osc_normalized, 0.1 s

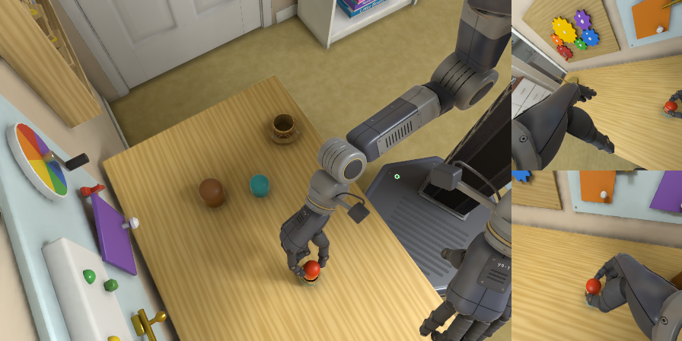R 503 -228 82, 27 47 -84, 87 -50 0, 17, tips 15 23 124, 15 66 125, 7 45 62, -10 42 56, -22 42 51. L 463 -47 289, 3 -7 -100, -97 -25 -1, 96, tips 15 12 123, 21 -106 124, 4 -106 125, -13 -107 122, -28 -104 102. Camera 659 -184 898, -30 -29 -91, -60 80 -6

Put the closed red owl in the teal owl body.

[0.002, 0.000, -0.047, 0.000, 0.000, 0.000, 0.96, 0.000, 0.000, 0.000, 0.000, 0.000, 0.000, 0.000, 0.000, 0.000, 0.000, 0.000, 0.000, 0.000, 0.000, 0.000, 0.000, 0.000, 0.000, 0.000, 0.000, 0.000, -1.00, 0.000, 0.000, 0.000, 0.000, 0.000, 0.000, 0.000, 0.000, 0.000, 0.000, 0.000, 0.000, 0.000, 0.000, 0.000]
